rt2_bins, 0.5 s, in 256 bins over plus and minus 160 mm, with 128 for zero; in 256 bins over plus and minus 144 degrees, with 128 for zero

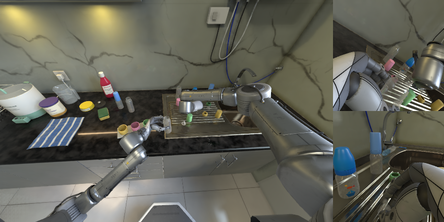R 786 -241 876, 60 -6 -80, 17 -97 20, 11, tips 16 36 134, 26 62 136, 7 64 135, -11 44 65. L 551 -15 956, 19 -93 -31, -98 -20 0, 33, tips 14 -25 134, 25 -74 135, 7 -75 135, -11 -74 131. Camera 138 -2 1470, 71 -2 -70, -3 -100 0

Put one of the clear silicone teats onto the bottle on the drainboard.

0 81 174 169 128 130 140 255 128 128 129 128 127 128 128 128 128 128 128 128 128 128 128 128 128 128 209 127 128 127 128 128 128 128 128 128 128 128 128
